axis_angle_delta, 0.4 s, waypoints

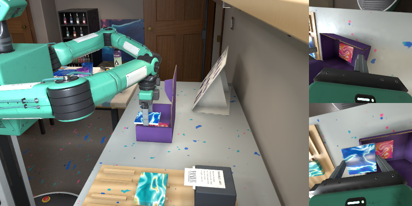R 596 22 125, 0 -1 -100, 0 100 -1, 94. L 570 258 87, 0 -47 -88, -2 88 -47, 0. Base. Camera 749 -879 598, -13 90 -41, 99 13 -2

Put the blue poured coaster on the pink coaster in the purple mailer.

right position: 1.8 9.3 -1.4; rotation: 0.63 -0.75 0.18 0.4; gripper: 7.8
left position: 0.0 0.0 -0.6; rotation: 0.94 0.32 0.10 0.3; gripper: 0.0
base: 0.0 0.0 0.0
